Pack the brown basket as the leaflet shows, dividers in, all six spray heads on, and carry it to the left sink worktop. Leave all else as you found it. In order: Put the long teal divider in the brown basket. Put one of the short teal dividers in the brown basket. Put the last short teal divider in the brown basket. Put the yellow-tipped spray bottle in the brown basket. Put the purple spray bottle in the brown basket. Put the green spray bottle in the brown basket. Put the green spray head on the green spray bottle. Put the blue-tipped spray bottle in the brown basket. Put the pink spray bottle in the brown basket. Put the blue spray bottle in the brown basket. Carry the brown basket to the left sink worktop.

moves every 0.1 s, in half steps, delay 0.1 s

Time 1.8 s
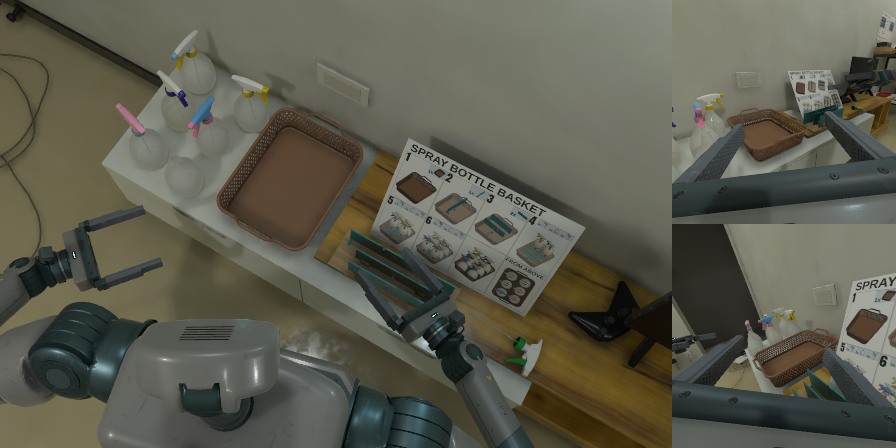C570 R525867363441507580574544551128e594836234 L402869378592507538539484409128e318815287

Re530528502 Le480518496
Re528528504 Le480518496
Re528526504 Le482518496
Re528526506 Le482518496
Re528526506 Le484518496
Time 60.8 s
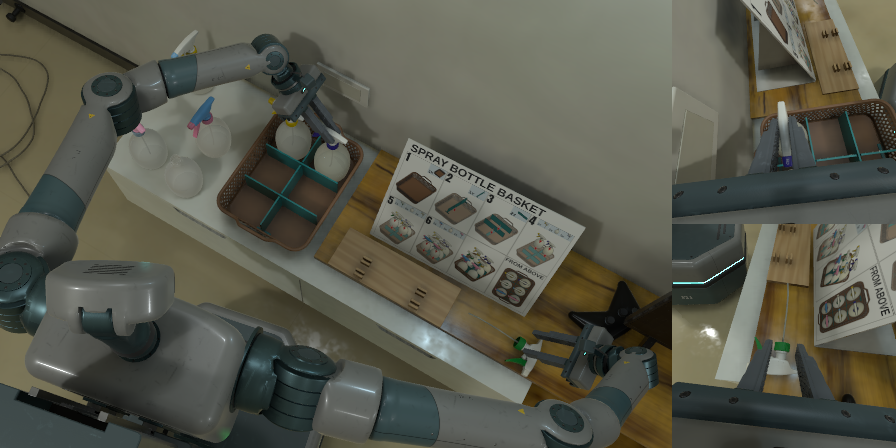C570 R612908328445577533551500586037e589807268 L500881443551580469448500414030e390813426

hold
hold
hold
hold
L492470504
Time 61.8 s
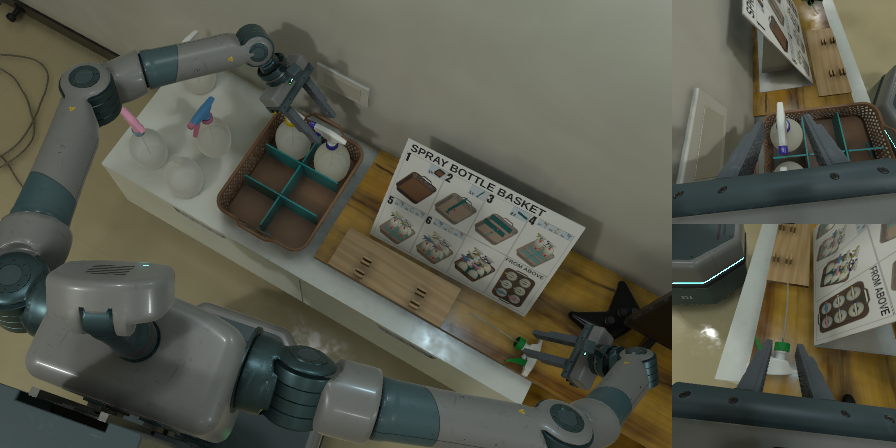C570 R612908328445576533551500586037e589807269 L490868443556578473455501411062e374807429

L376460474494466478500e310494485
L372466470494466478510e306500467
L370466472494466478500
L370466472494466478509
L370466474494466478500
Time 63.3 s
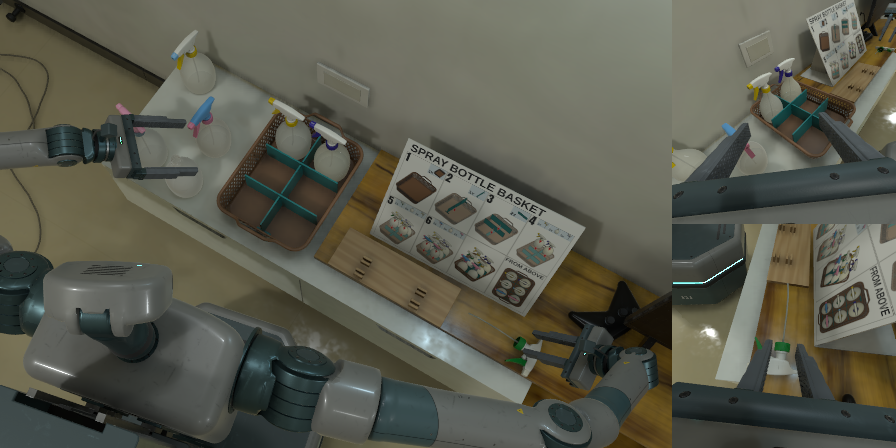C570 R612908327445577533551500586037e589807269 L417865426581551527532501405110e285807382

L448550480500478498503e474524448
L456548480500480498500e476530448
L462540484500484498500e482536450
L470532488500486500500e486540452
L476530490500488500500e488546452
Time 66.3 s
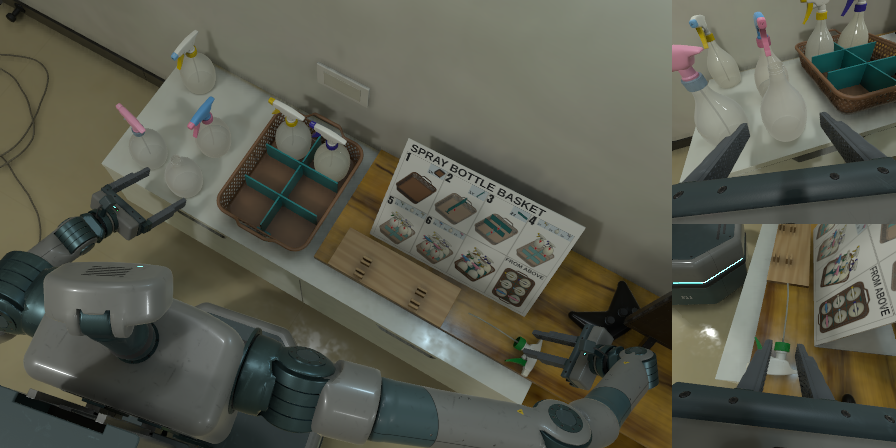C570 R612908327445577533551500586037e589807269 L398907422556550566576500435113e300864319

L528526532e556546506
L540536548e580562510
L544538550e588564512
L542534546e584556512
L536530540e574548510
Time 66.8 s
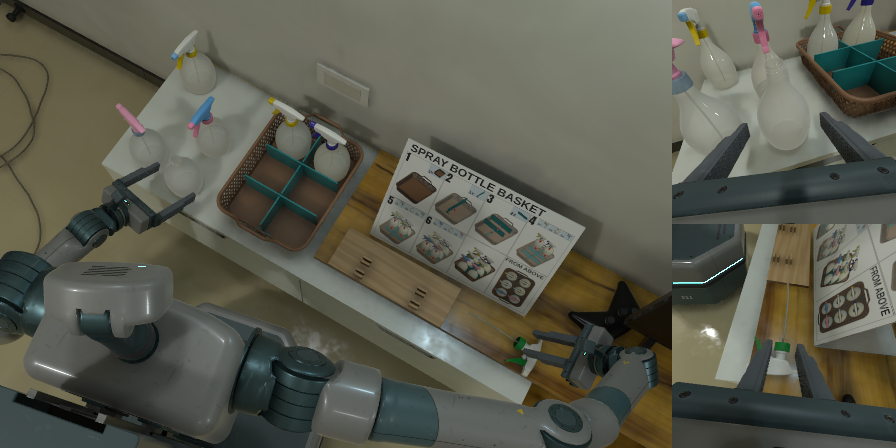C570 R612908328445577533551500586037e589807269 L404913430556550566576500435113e314875321

L522520526e556534504
L512510514e538522498
Le520510496
hold
hold
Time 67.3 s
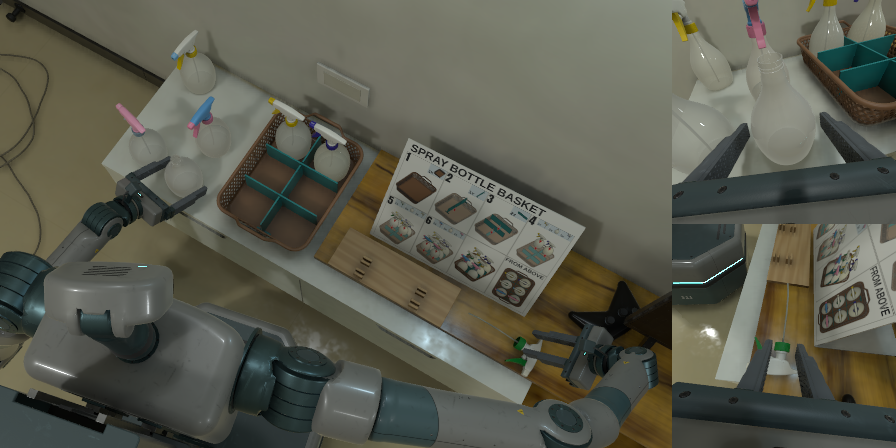C570 R612908327445577533551500586037e589807269 L408916435556550566576500435113e321880321

L498500500500500500460
L498500500500500500460
L498500500500500500460
L500498500500500500490
L500498500500500500490
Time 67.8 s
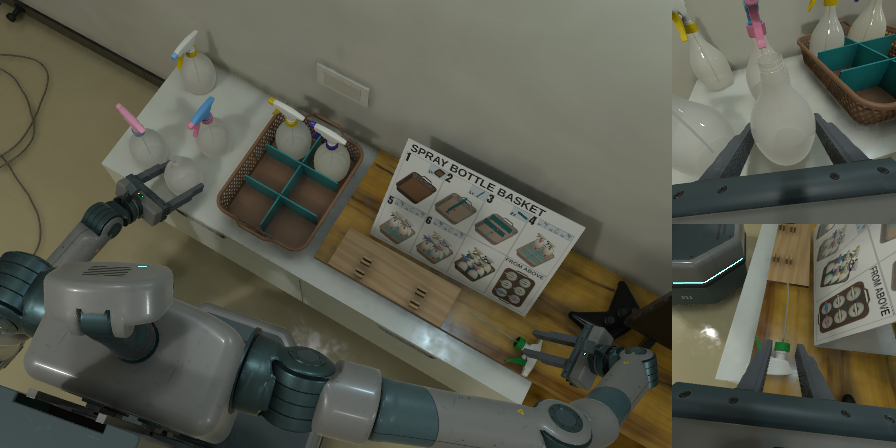C570 R612908327445577533551500586037e589807269 L408916435556550566576500435089e321880321

L500498500500500500490
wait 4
L500472498
L502440496
L510404494500504500500
L520384490500508500500e482490536
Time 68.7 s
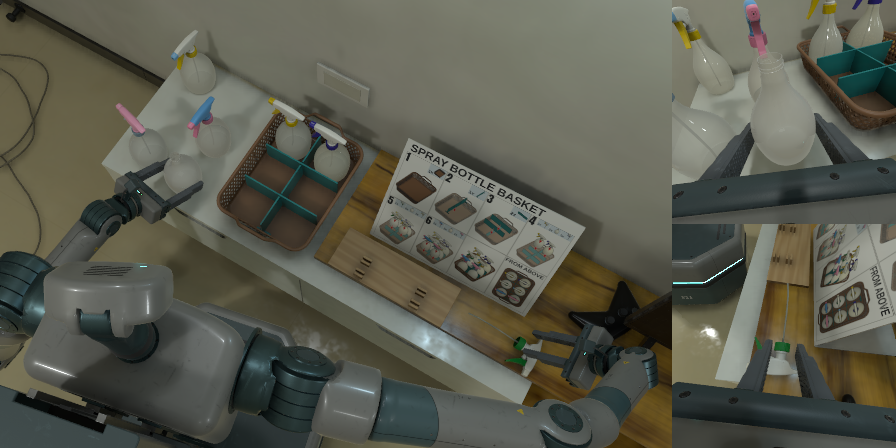C570 R612908327445577533551500586037e589807269 L409908434557550565576500435089e322880321

L538376490502514500500e488492558
L558382492502516500500e504500572
L588408498500518500500e538514580
L612438504500516498500e570524584
L628472508500516498500e592532576
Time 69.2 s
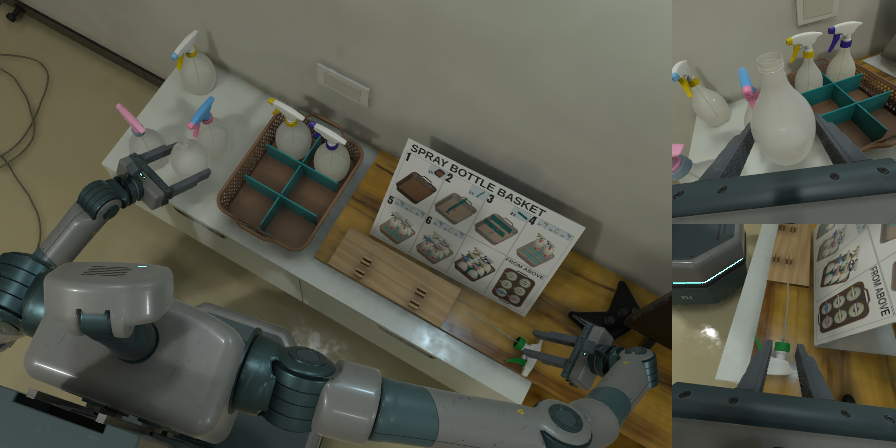C570 R612908327445577533551500586037e589807269 L423887433563550559568500427089e325881335

L634494512500514500500e604532568
L636508514500514500500
L638512514500514500500
L634518514500514500500
L624524512500514500500
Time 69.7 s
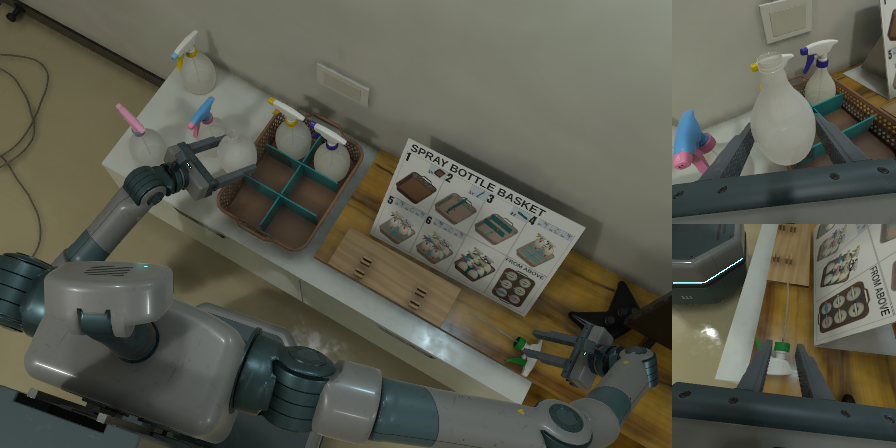C570 R612908328445577533551500586037e589807269 L451888437568550553561500421089e347886348

L594536508500512500500
L560544504500510498500
L528534500
hold
hold
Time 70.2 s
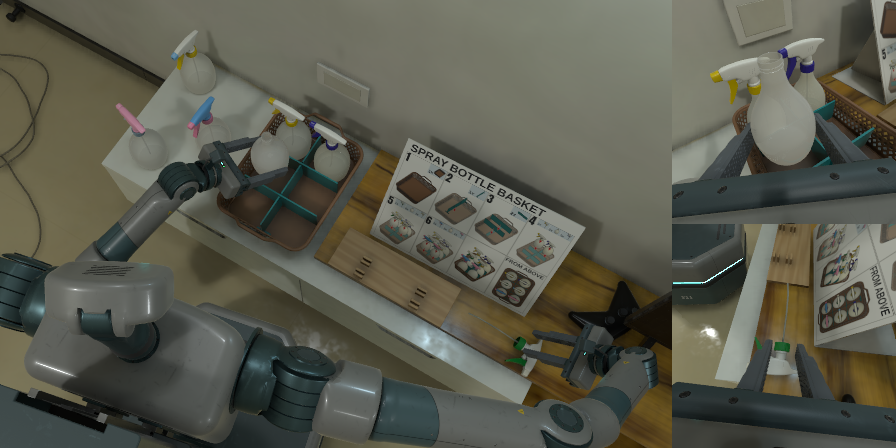C570 R612908328445577533551500586037e589807269 L464895438572550548556500417089e355887352

L498500500
L498500500
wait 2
L498514500
L500528500500498500500
L500536500
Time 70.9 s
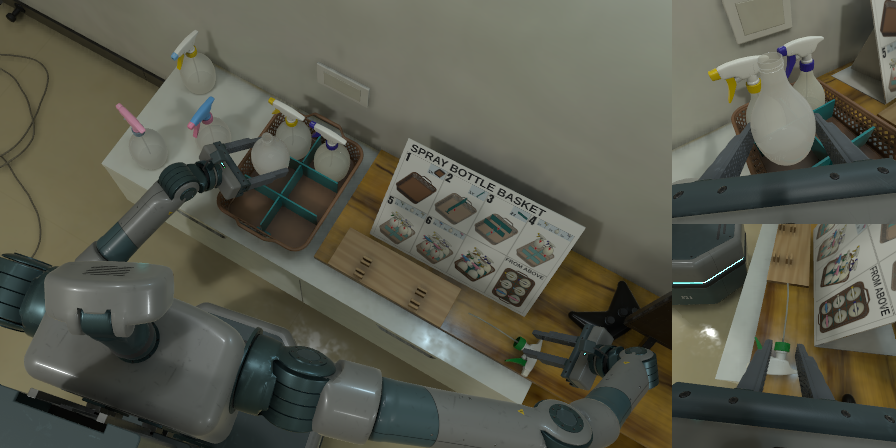C570 R612908327445577533551500586037e589807269 L464897438572550548556500417089e355887351

L500532498
hold
L498508498
L498500500
hold
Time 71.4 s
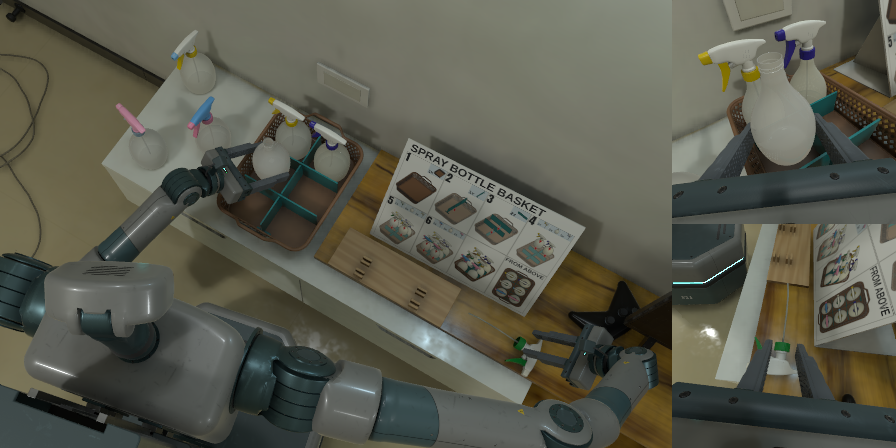C570 R612908328445577533551500586037e589807269 L464902438571550549556500417089e355888349

hold
hold
hold
L498496500
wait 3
R492514504
R484530510
R478546512
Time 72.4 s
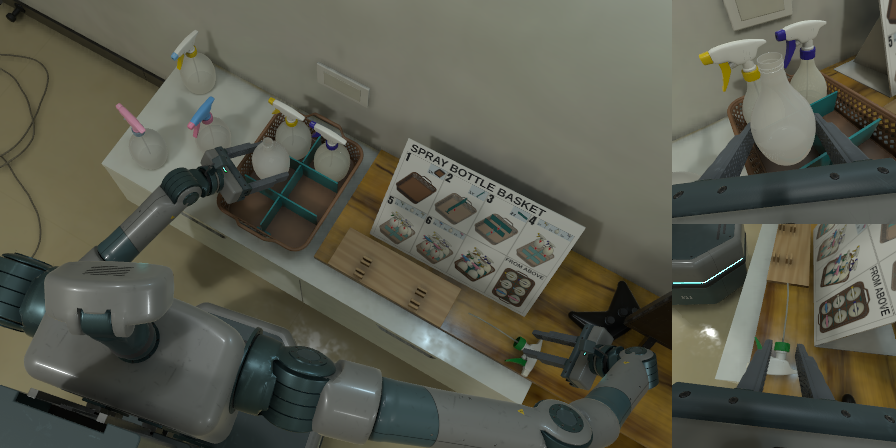C570 R611909328445577533551500586037e589808269 L464902438571550549556500417089e355888349

R478552512
R482548508
R486540508
R492526504
R494514502500500500500
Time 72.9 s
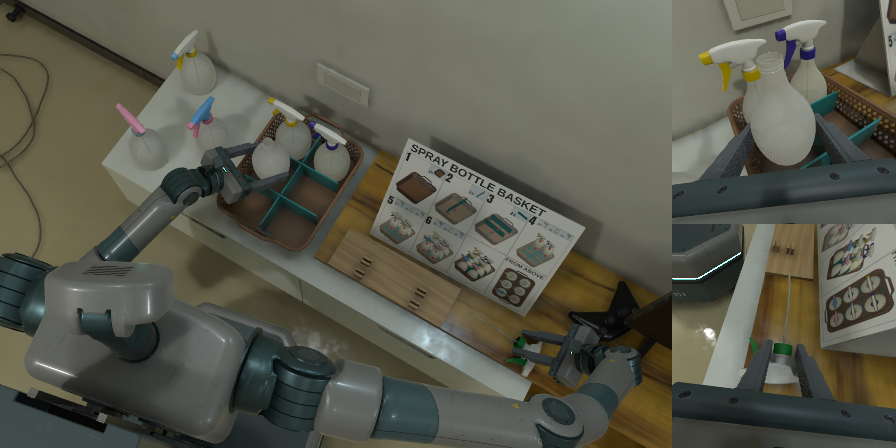C570 R608919330445576533551500586037e588815273 L464902438571550549556500417089e355888349

hold
hold
hold
R500498500500500500463
hold
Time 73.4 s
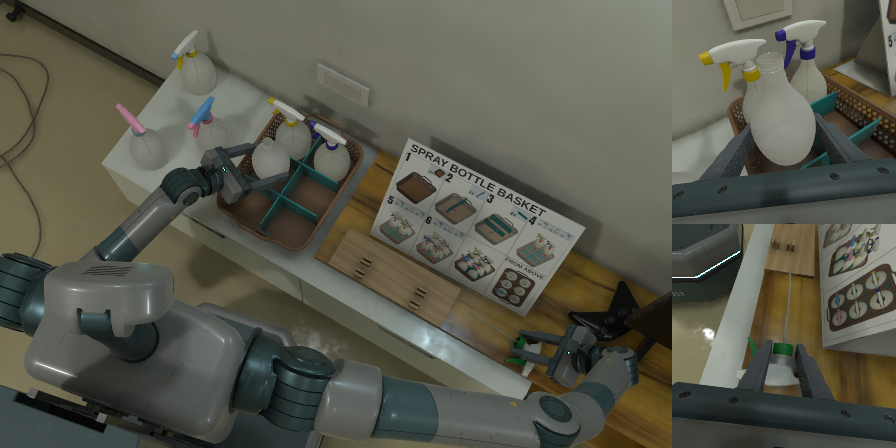C570 R608920330445576533551500586029e588816273 L464902438571550549556500417089e355888349

R498498500
hold
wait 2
R492472504502498498500
R482446512506494496500
R462430528516484494500
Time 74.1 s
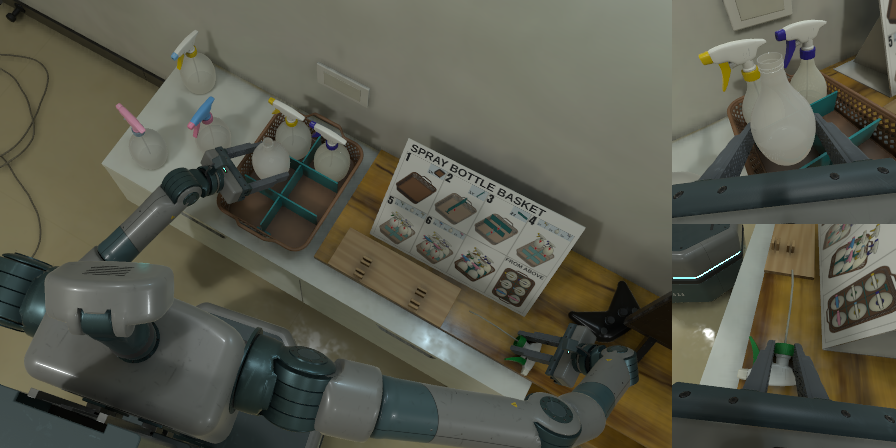C570 R607917331445576533550499586029e588812271 L464902438571550549556500417089e355888349

R438432544524474490500
R422442556530468488500
R416444560534466488500
R414444560534466488500
R414446560536466486500
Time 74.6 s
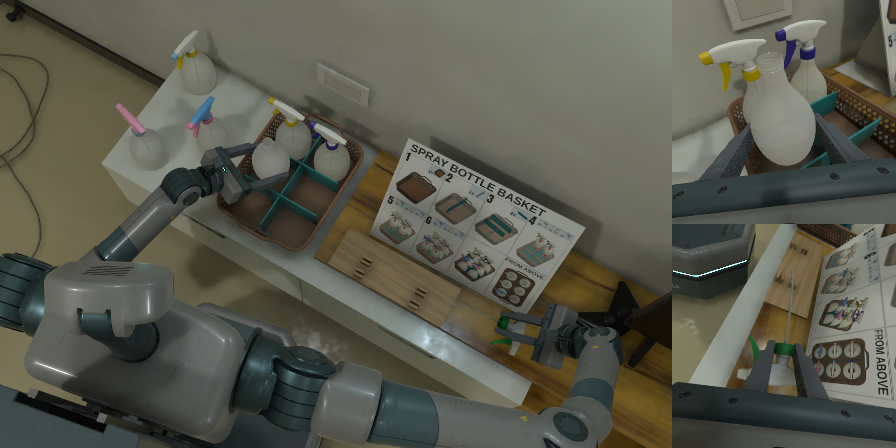C570 R592905342444574537530477593029e590801264 L464902438571550549556500417089e355888349

R414446562536466486500
R414446562536466484500
R414446562534466484500
R414446562534468484500
R416446562534468484500
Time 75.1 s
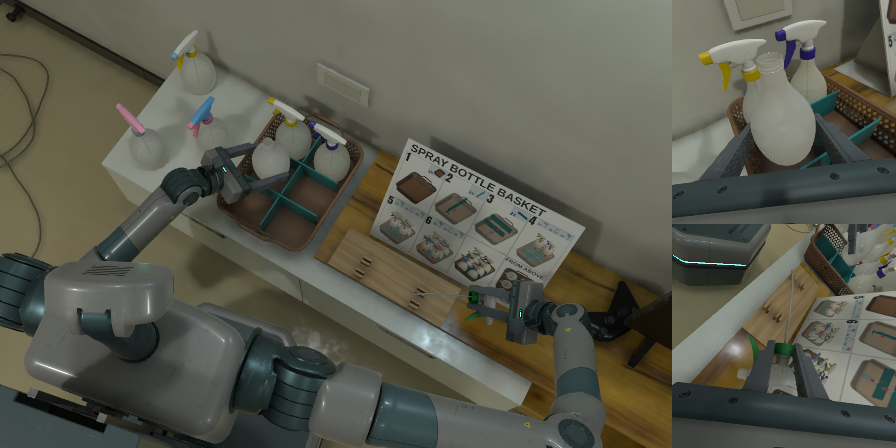C570 R574894354442571541504453588029e590796262 L464902438571550549556500417089e355888349

R416446562536468484500
R416446562536468484500
R414448562536468482500
R414446562536468482500
R414446562536468482500
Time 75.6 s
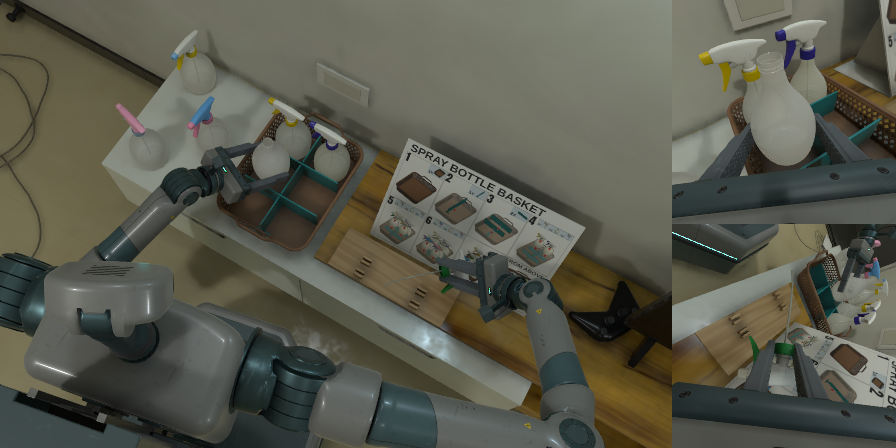C570 R557884367441567545478433571029e590797263 L464902438571550549556500417089e355888349

R414446562536470482500
R414446562536470482500
R414448562536470480500e504518532
R414448560536470480500e504520536
R414446562536472480500e502528542
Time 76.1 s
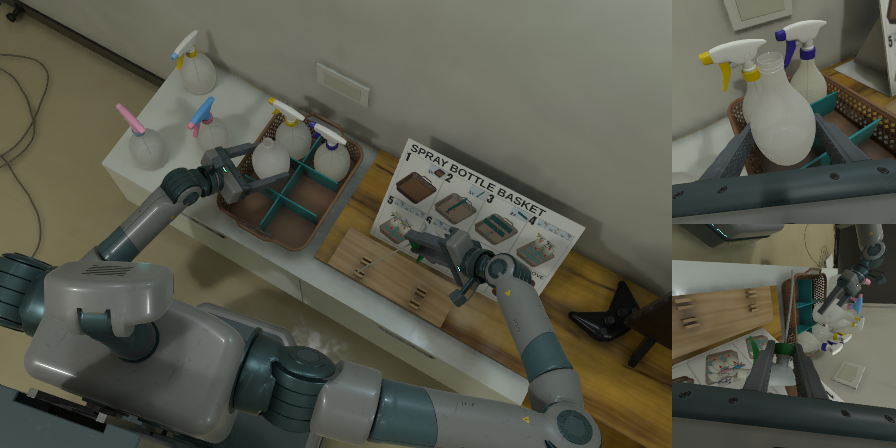C570 R539873380440563548455423545029e591801269 L464902438571550549556500417089e355888349

R414446560536472480500e502530542
R414446562536472478500
R414446562536472478500
R414446562536472478500
R414446562536474478500
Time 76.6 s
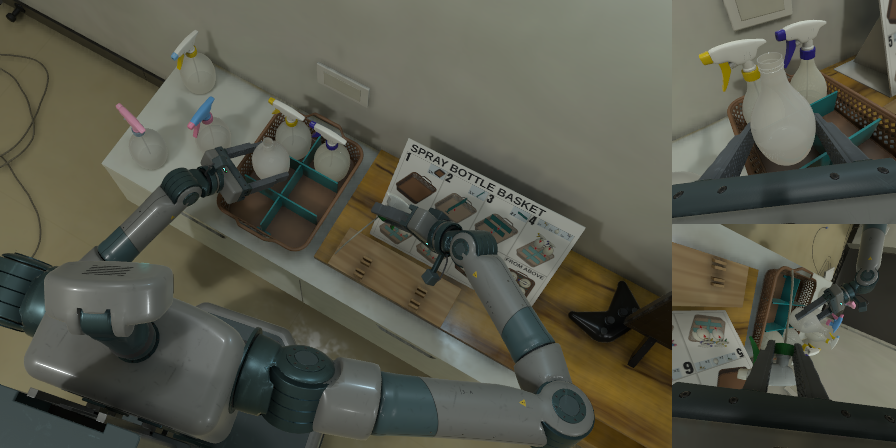C570 R521863393439560552437424513029e591807280 L464902438571550549556500417089e355888349

R416448560536474478500
R414448560538474478500
R416446562538474476500
R414446562538474476500
R414446562536476476500
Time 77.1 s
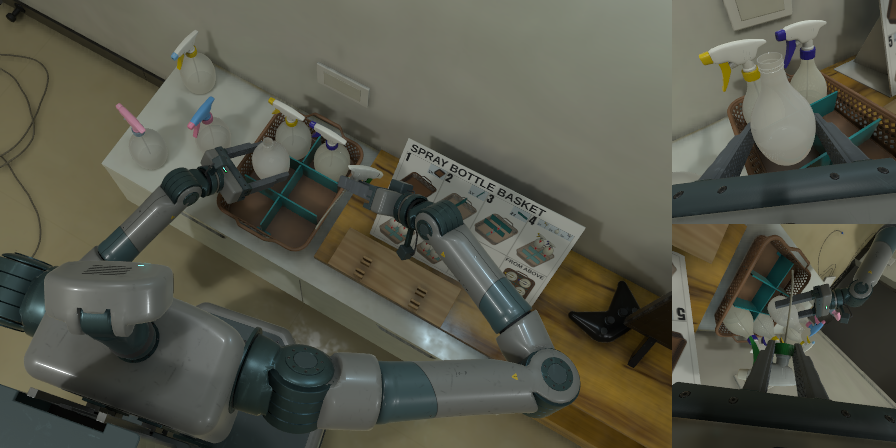C570 R503852406438556555426436481029e588815296 L464902438571550549556500417089e355888349

R414446560536476476500e478526594
R414446560538476476500e476518596
R416446560538476474500
R414448560538478474500
R414446562538478474500
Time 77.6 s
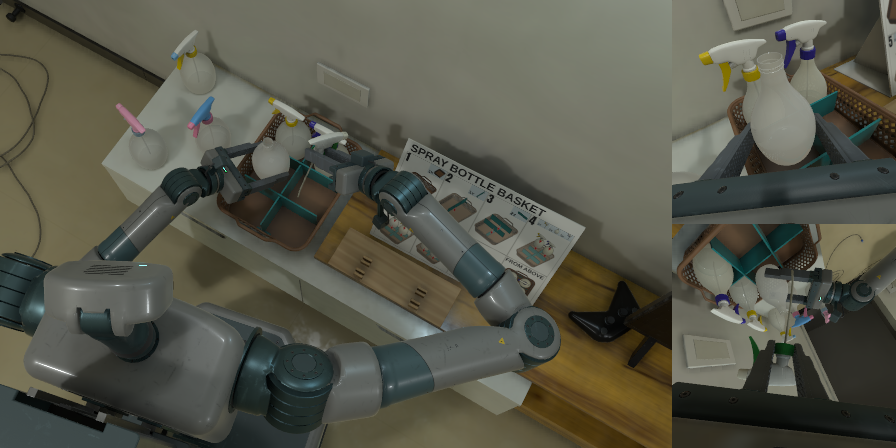C570 R486842419437551559422459453029e583819316 L464902438571550549556500417089e355888349

R414448562536478474500
R416450560536478474500
R422460556536480474500
R430476548536480474500
R450500536532484478500
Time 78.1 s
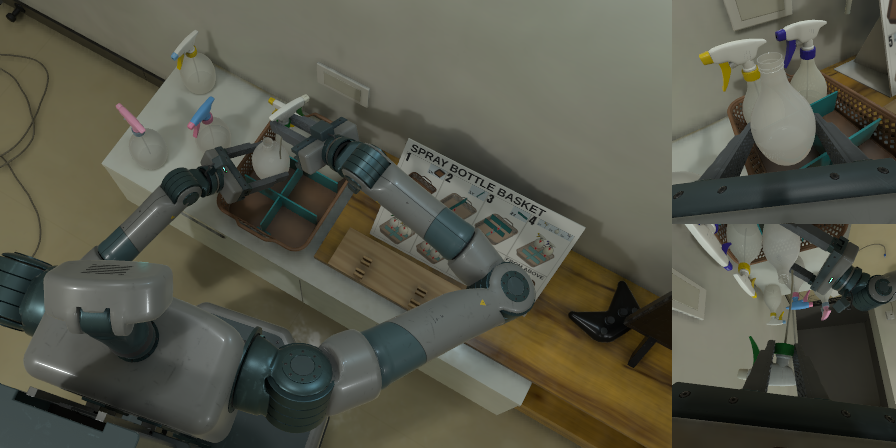C570 R469833431437547562426488434029e574821336 L464902438571550549556500417089e355888349

R468518522524488482500
R484520510514492490500
hold
hold
hold
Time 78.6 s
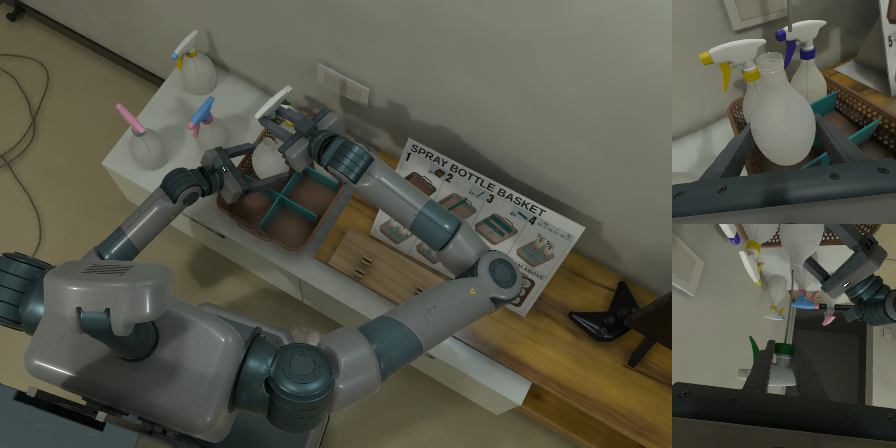C570 R465836434437545563430501429029e571823339 L464902438571550549556500417089e355888349

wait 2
R488502506500508498500
R476506514500514498500
R466508520500518498500
R468510520498518498500
R478518514
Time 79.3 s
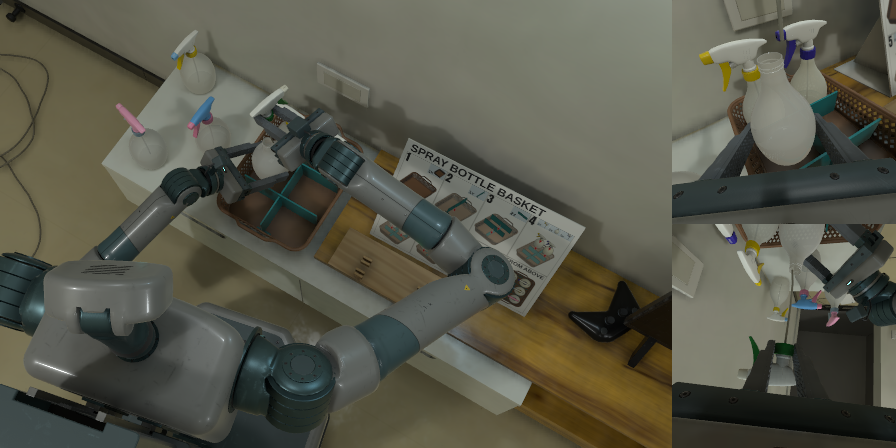C570 R461837436442546567425502434029e566828343 L464902438571550549556500417089e355888349

R488532508500508500500
R496550504
R500562502
R502580502
R504592502
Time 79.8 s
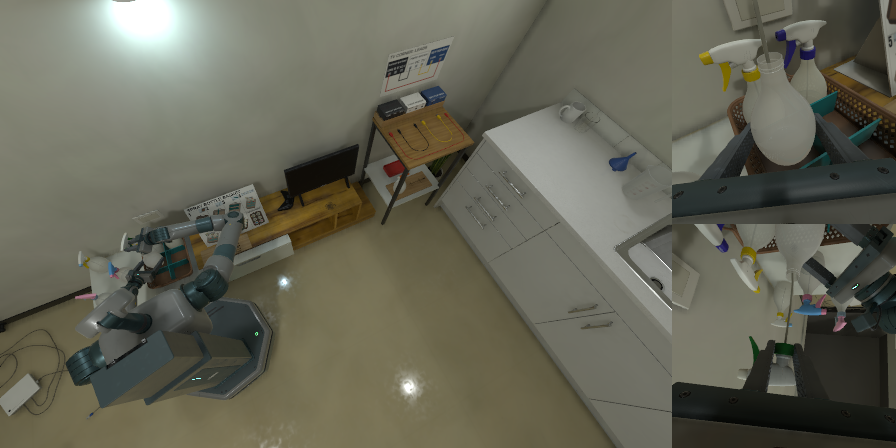C564 R236851381412546493509501400029e374840413 L239906385500550587600500501089e252893245

R499602503
R501602502
R500590500
R502572499
R502546499
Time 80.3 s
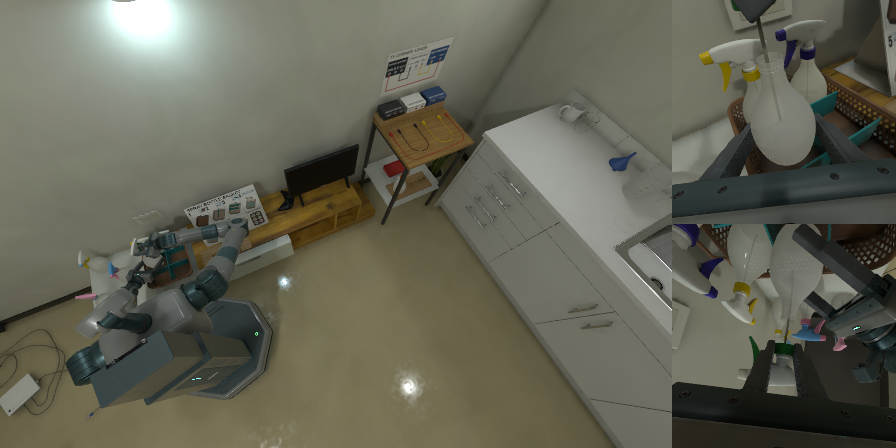C564 R236871382412546493509501400029e378849407 L239906385499550587600500501089e252893245

hold
hold
hold
hold
R502502499
R503506501499502498500
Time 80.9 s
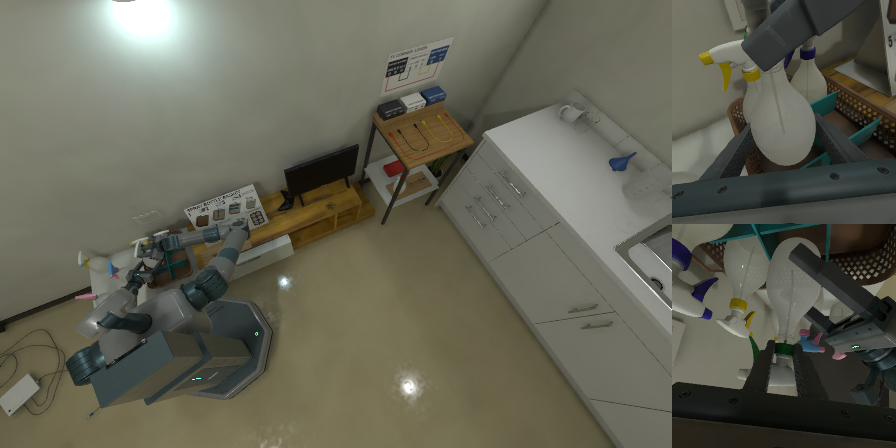C564 R236876381412546493509501400029e378851406 L239906385499550587600500501089e252893245

R503512501
R503514501
R500516500
R500514500
R499510498
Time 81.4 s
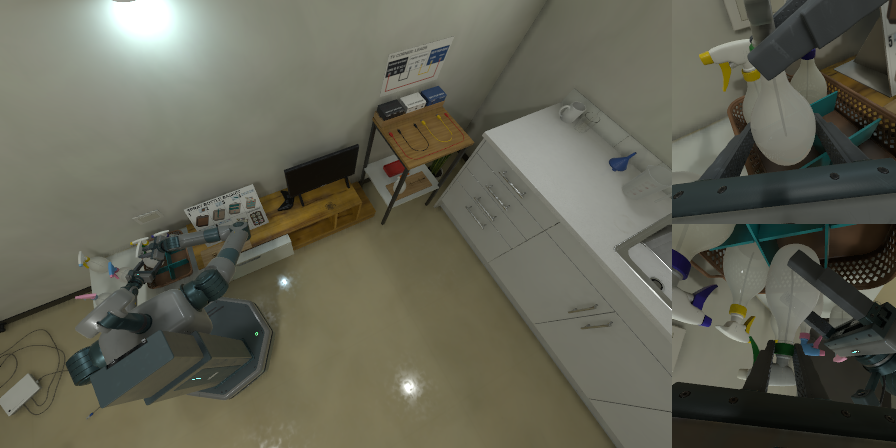C564 R237879382412547494508501400029e379852405 L239906385499550587600500501089e252893245

hold
hold
hold
R502502499500500500513
hold
hold
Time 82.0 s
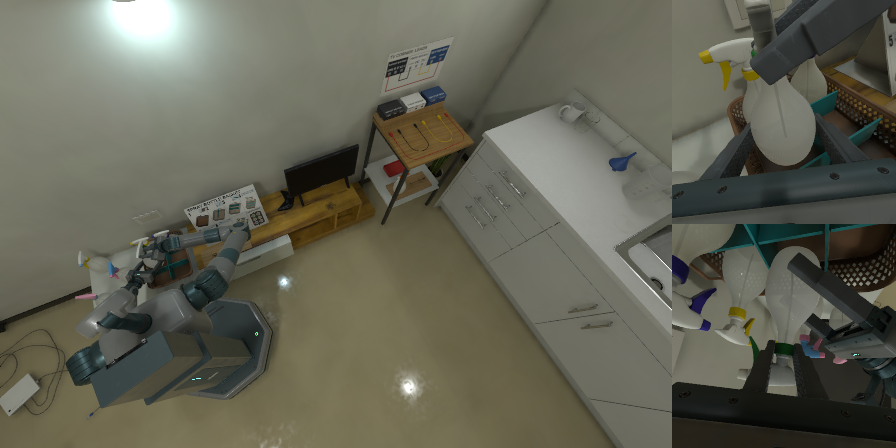C564 R237880382412547493508501400042e379852405 L239906385500550587600500501089e252893245

hold
R512490499
R534478501
R547468502496504498500
R547464505492514491500
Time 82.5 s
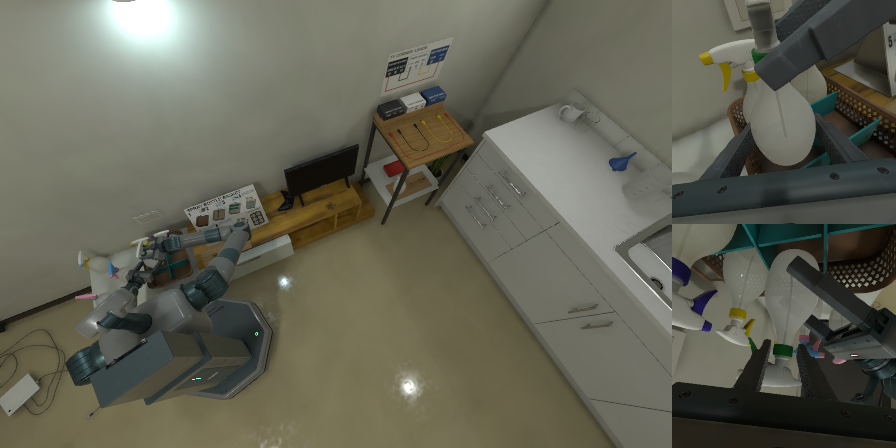C564 R240878382412547494508501400042e383851406 L239906385500550587600500500089e252892245

R535464505487524485500
R523466506484532480500
R515468504480536477500
R511470505479538476500
R509470503479538476500
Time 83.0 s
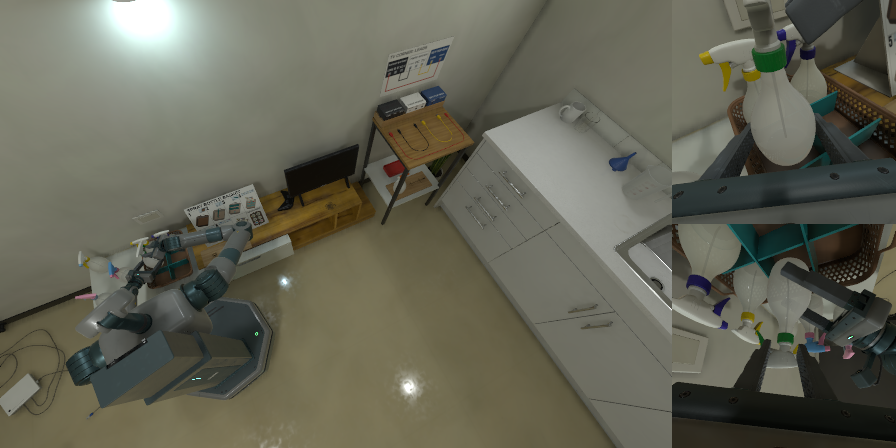C564 R246871383418557504488490401042e379851406 L239906385499550587600500501089e252893245

R509472503481538475500
R507472503481538475500
R504474502479538476500
R501476502478540474500
R500478500478540474500
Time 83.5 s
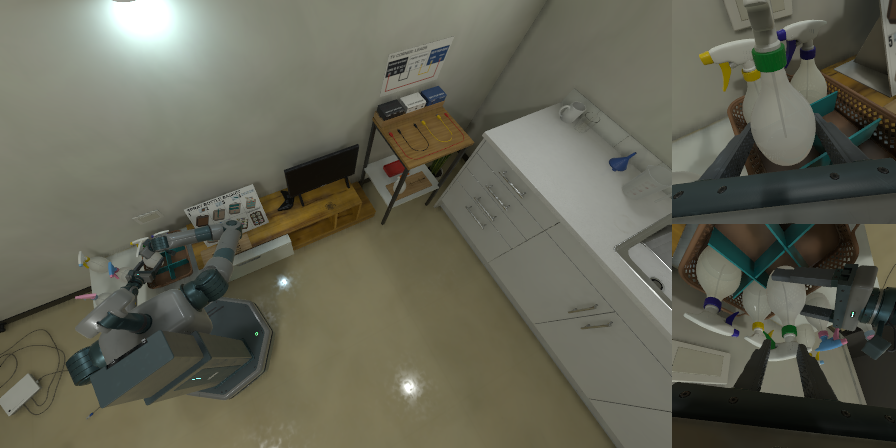C564 R247866384432572515459480411042e363848406 L239906385499550587600500501089e252893245

R497478499479538473500
R494482499479538473500
R492482498481538475500e415454502
R489484498479538476500e421432512
R486486497479538476503e428414519
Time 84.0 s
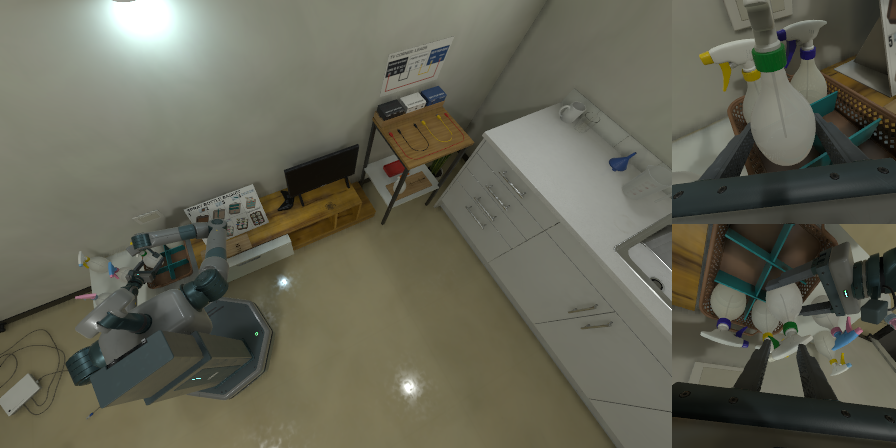C564 R246862384452586519433478430042e345840406 L239906385499550587600500501089e252893245

R483488497478538474500e430406518
R482488495478538474500e431404512
R479488495478538474500e435406507
R478490493479538476500e439410502
R481494493479538476500e444412499
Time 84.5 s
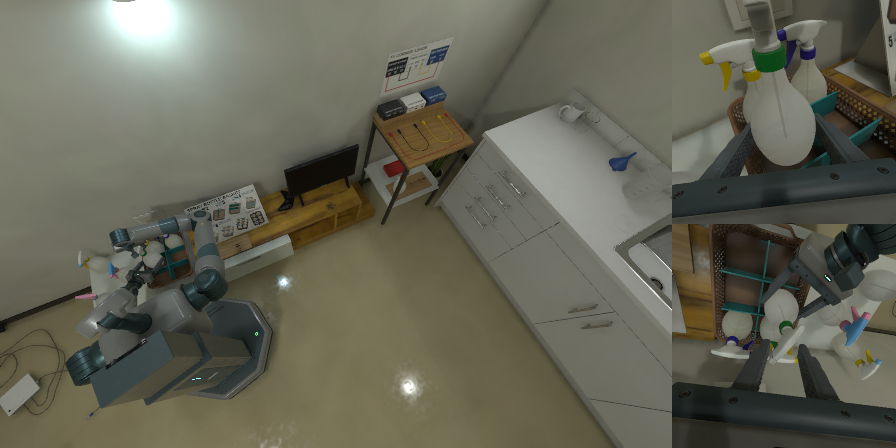C564 R242860384474596514413483455045e331821409 L239906385499550587600500501089e252892245

R486500493479538476500e449418496
R491508494479538476500e457432493
R497518495480536477500e463460488
R502532496482532481500e473498485
R504544495487524485500e482522483
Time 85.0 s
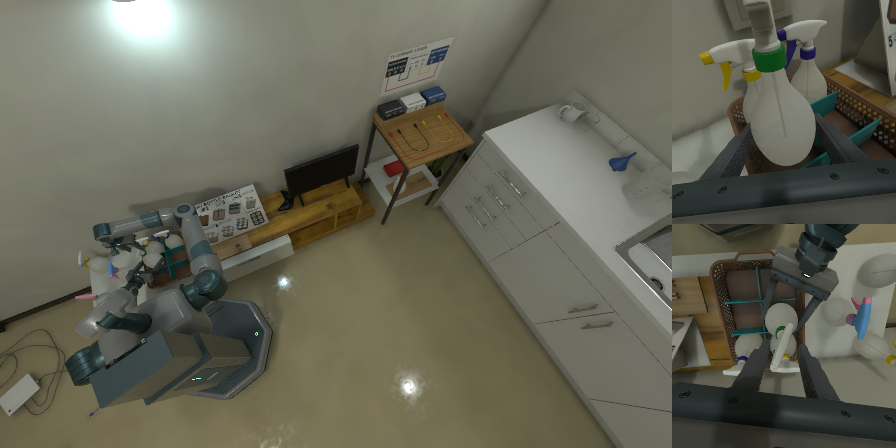C564 R239862382495600504402495482045e322809407 L239907385499550587600500501089e252892245

R505552497e491532487
R502546496496506498500e500528493
R502532499
hold
hold
